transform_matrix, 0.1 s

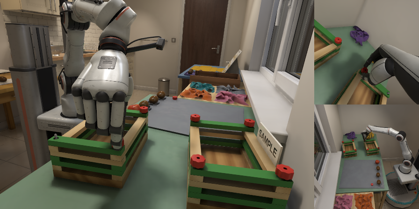R 530 -541 131, 0 0 -100, 19 -98 0, 10, tips 19 45 176, 25 88 177, 9 64 99, -14 59 88, -31 57 79. Base. Camera 689 -908 347, -18 93 -32, 98 20 4
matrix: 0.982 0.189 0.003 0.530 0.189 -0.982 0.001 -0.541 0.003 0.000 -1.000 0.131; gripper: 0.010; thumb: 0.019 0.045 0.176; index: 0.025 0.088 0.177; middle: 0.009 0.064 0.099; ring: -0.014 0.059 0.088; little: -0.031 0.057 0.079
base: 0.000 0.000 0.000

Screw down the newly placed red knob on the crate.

matrix: 0.982 0.188 0.004 0.531 0.188 -0.982 0.001 -0.540 0.004 0.000 -1.000 0.132; gripper: 0.000; thumb: 0.025 0.051 0.174; index: 0.023 0.083 0.176; middle: 0.009 0.064 0.098; little: -0.031 0.058 0.079
